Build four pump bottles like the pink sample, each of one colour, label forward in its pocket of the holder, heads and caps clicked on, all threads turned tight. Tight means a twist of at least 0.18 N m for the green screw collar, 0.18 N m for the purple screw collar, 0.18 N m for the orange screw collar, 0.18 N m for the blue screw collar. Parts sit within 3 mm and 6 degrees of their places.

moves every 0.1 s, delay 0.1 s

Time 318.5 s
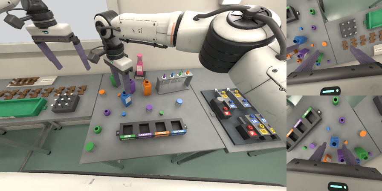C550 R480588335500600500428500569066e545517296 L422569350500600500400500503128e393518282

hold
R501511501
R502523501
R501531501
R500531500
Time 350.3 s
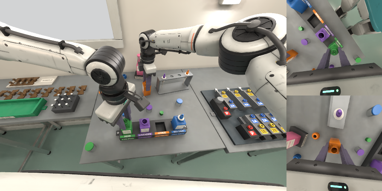C550 R511606356500600500526500404043e557521300 L488595292500600500458500409033e414513295

R500500500500500500494 L500501500500529500500
L500501500500543500500
L500501500500553500500e499505501
L500501499500558500500
L501501499500558500500
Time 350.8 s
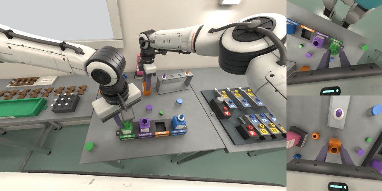C550 R511605356500600500526500404043e557521300 L488595292500600500405500468033e414516296

L501501499500558500500
L501501499500558500500e498504501
L500501499500558499500
L500501499499558500500
L500501499500558500500
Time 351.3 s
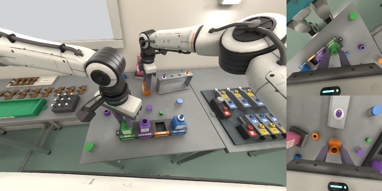C550 R511605356500600500526500404043e557521300 L488595292500600500421500561033e414520297

L500501499500557500500e499506501
L500501499499557500500
L500501499499558500500e499504500
L499501499499558500500
L499501499500557500500
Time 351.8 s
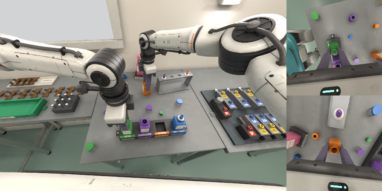C550 R511605356500600500526500404043e557521300 L488595292500600500517500599033e413522297

L499501499500557500500
L499501499499558501500e500503501
L499501500499558501500
L499501500500557500500
L499501500500557500500
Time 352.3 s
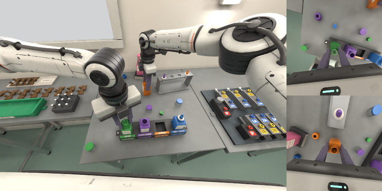C550 R511606356500600500526500404043e557521300 L488595292500600500595500531033e412526297

L499501500500557501500e500503501
L500501501500558501500
L500501501500558500500
L500501501500557500500e500502500
L500501501500555500500
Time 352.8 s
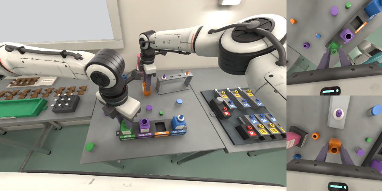C550 R511606356500600500526500404043e557521300 L488596292500600500572500430033e413528297

L500501501500547500500
L500501501501535500515
L500501501501519500500
hold
L500501501500501500500
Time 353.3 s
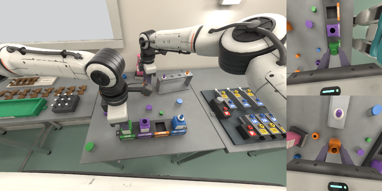C550 R511606356500600500526500404043e557521300 L488596292500600500516500401033e413529298

hold
hold
hold
hold
L500500500500486500500
L500500500500471500500
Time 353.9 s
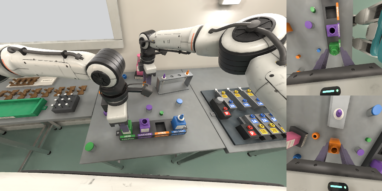C550 R511606356500600500526500404043e557521300 L488596292500600500518500402048e413529297

L500500500500458500500e499493499
L500500500500450500500
L500499500500447500500
L500500500500446500500
L500500499500445500500
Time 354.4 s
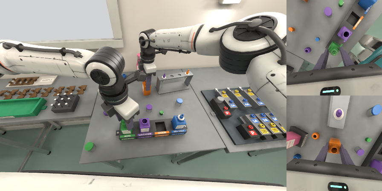C550 R511605356500600500526500404043e557520300 L488595292500600500586500450048e413526297

L500500499500445500500
L500500500500446500500e502495500
L500500500500446500500
L500500500500446500500
L500501500500446500500e500493499
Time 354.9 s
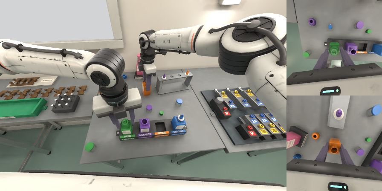C550 R511606356500600500526500404043e557521300 L488596292500600500588500548048e413526297

L500500500500446500500
L500499500500446500500
L500500500500445500500
L500500500499445500500
L500500500499446500500e500493499
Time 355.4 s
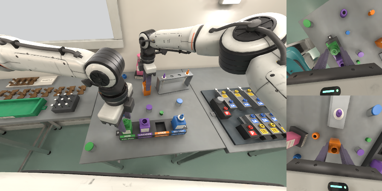C550 R511605356500600500526500404043e557521300 L488595292500600500504500600048e413523297

L500500500500446500500
L500500499500446500500
L500500499500446500500
L500500500500446500500
L500500500500447500500e501493499
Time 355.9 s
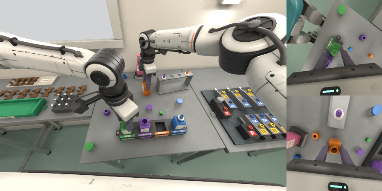C550 R511605356500600500526500404043e557521300 L488595292500600500411500546048e413520296

L500500500500456500500
L500500500500467500471
L500500500500482500500
L500500500500494500500
hold
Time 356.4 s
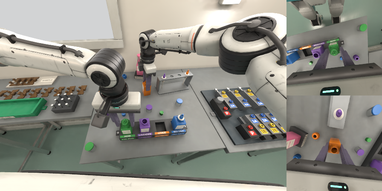C550 R511605356500600500526500404043e557521300 L488595292500600500400500497042e414518296

hold
hold
L500500500500503500500
L500500500500514500500
L500501500500528500500
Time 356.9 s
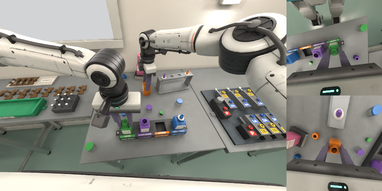C550 R511605356500600500526500404043e557521300 L488596292500600500401500512033e413518296

L500501500500542500500e498502500
L500501500500551500500
L500501500500555500500
L500501500500556500500
L501501500500557500500e499503501
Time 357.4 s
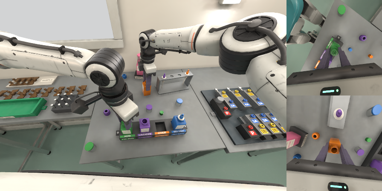C550 R511605356500600500526500404043e557520300 L488595292500600500445500584033e413521296

L501501500500557500500
L501501500500556500500
L501501500500556500500
L501501499500556500500
L500501499500556500500e499502500
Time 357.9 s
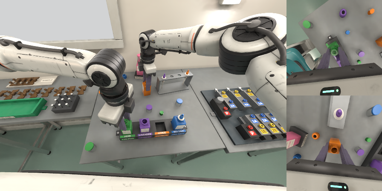C550 R511606356500600500526500404043e557521300 L488596292499600501555500583033e413524297

L500501499500557499500
L500501499499557500500
L500501499499556500500
L500501499499556500500e500502500
L500501499500556500500
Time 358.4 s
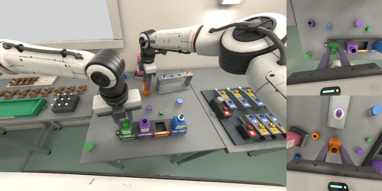C550 R511605356500600500526500404043e557521300 L488596292500600500600500502033e413525297

L500501499500556500500
L500501499499557500500
L500501500499555500500
L500501499500546500500e500502500
L500500500500535500500
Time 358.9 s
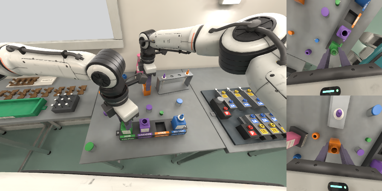C550 R511605356500600500526500404043e557521300 L488596292500600500557500418033e413528297

L501500500500520500500
hold
hold
L501500500500502500514
hold
hold
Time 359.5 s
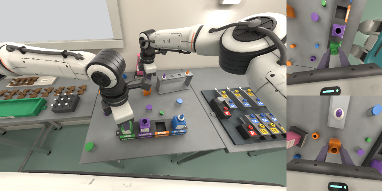C550 R511605356500600500526500404043e557521300 L488596292500600500543500410032e413528297

hold
L500500500
hold
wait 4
L500498500
L499485500
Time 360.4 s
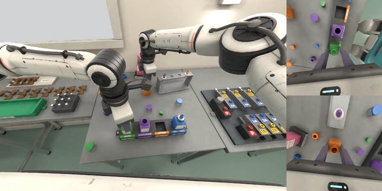C550 R511605356500600500526500404043e557521300 L488596292500600500542500409047e413528297

L499471501500499500507
L496466505500494500500
L491469512499487501500
L484481523498474502500e489487492
L478493532497463503500
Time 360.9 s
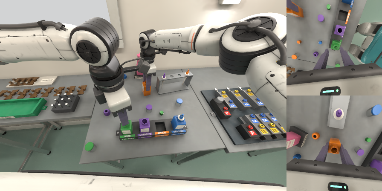C550 R511605356500600500526500404043e557521300 L485581296499600499555500416053e410520295

L475502539497456503500
R500498499 L475507542497453503500
R501487497500497500500 L477510543496452502500e492504496
R503474491500493500500 L479512544496452501500e496503498
R507469475500484500500 L482513544496451501500
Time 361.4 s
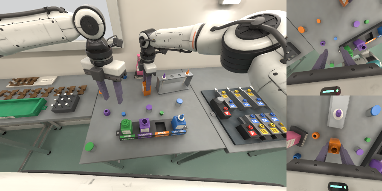C550 R511602355500600500529500404043e560516299 L472584317499599490599499488054e405522292

R511472459499473500500 L485514544496451500500
R514478447499464500500 L488513545497452499500
R516485439499460500500 L490513545498452498500e503507503
R516492436499457500500 L492513545498452497500e505506504
R517498435498456499500 L494513545498452497500e507508505
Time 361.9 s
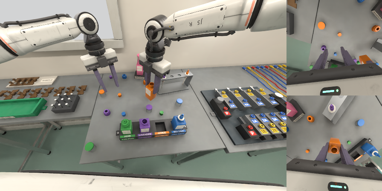C550 R519590326499600501583501444043e583500292 L463592344515598487562500578054e406527294

R517503436498458499500 L498513546499452496500e508507505
R516504440499460500500 L501513547500451496500
R512505452499467500500 L503512547501451496500
R509505465499477499500 L505512547502452496500
R505503481499488499500 L507513548503452496500e516504508
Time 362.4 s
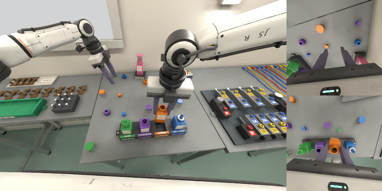C550 R526591299500600501600500503043e596497286 L462598367526597503484501599054e412531298

R502501494499496500500 L510513548503452496500e521502508
L513512547504453496500
L514511544504456497500
L513509536504464498500
L511507526504474499500
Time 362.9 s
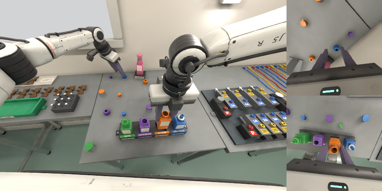C550 R527591296500600500600500510043e597497285 L467604391518594528414501551054e428533303

L507503514503486500500
L504501505
hold
hold
hold
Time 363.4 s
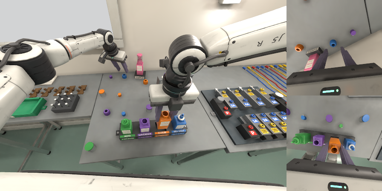C550 R527591296500600500600500510043e597497285 L469605396512593534406500535054e433534304

hold
R499506500500499500500 L500513499
R499511500500498500500 L500526498
R500513500e496502504 L500530499
R500513500 L500524500
R500514500 L501514500500500500500
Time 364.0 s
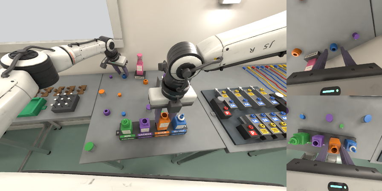C550 R527596296500600500599500511043e595499287 L469616396513593534406500535054e434540304

R500515500 L501505500
R500514500
R500512500
R500509500
R500506500
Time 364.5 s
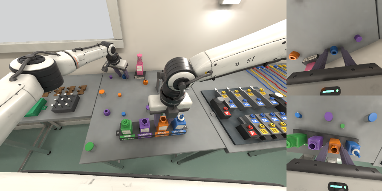C550 R527604296500600500599500511043e594503290 L469618396513593534406500535054e435541304

hold
hold
hold
R500502500500500500515 L500500500500500500464
hold
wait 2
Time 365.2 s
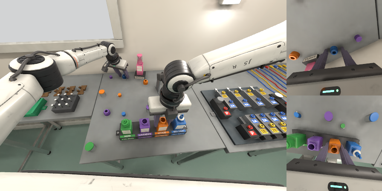C550 R527604296500600500599500511058e594503290 L469618396513593534406500535039e434541304

hold
R500499500
R500491500 L502493498
R500478500 L505482494
R501464501e504493494 L514475482500502500500e482477498
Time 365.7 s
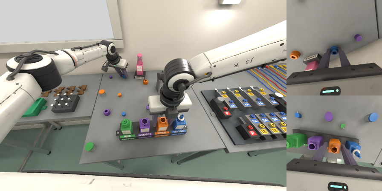C550 R527598296500600500599500511058e595501288 L471613394513593534406500535033e432539304

R504452501500499500500e512479483 L525476466499504500500e477473496
R512453503500496500500 L534479455499505500500e479475495
R523464506500493500500 L539481449499505500500e484478494
R536477511499490500500 L541480448499505500500e493477496
R549486515499486500500 L542481447499506500500
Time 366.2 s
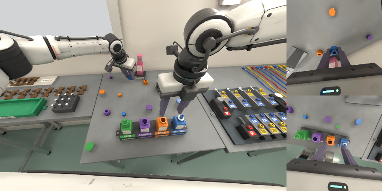C550 R536579299500600500598500521058e607496278 L489603372515593533410500543033e423525301

R557490517500483500500 L542480447499506500500
R560491517500483499500 L542480447499505500500
R560491517500483499500 L542480447499505500500e515481500
R560491518500483499500e527515472 L542481447499506500500e519481500
R560490518500483499500e522513475 L542481447499506500500e522482500
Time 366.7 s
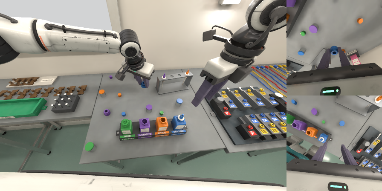C550 R568574309499600500586501551058e628506262 L511592343518593531414499552033e428514301

R559490518501483499500e518513478 L541480448499506500500e527483500
R558491518501483499500 L541481448499506500500e530483499
R557491517500484499500 L542481448499505499500
R549492515500486498500 L541483448500505499500
R538494512500489498500 L540488449500506500500
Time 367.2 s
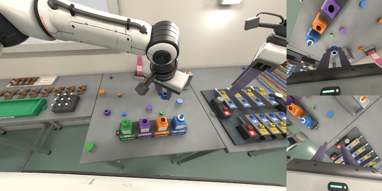C550 R600568319499600500565501576058e635512253 L536581312522593529421500561033e446506300

R523496508500493499500 L534496455499505500500
R510498504501497499500 L527506466499504500500e530496495
R502500501 L517508480e520498496
L507505492
hold
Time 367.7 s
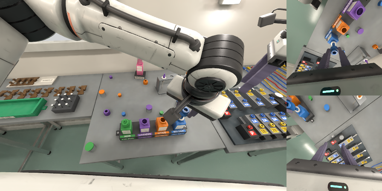C550 R605568320500600500562500578058e636513253 L547582299523594527424500565033e460504298

hold
hold
L499505499
L498510499
L498514499
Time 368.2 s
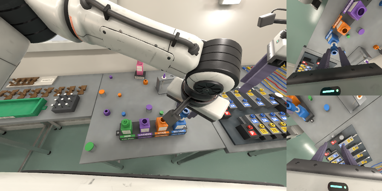C550 R605568320500600500562500578058e636513253 L546585299523594527424500565033e460505298

L499515500
L500513500
L500511500
L500510500
L500508500
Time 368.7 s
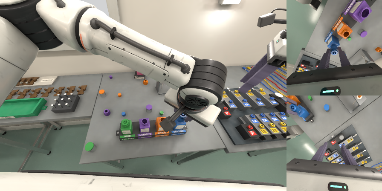C550 R605568320500600500562500578058e636513253 L546591299523594527424500565033e461508299

L500504500
hold
hold
L500502500
L500503500
L500503500
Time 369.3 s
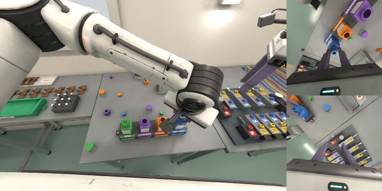C550 R605568320500600500562500578058e636513253 L546593299523594527424500565033e461509300

L500502500500500500514
hold
L500501500
hold
hold
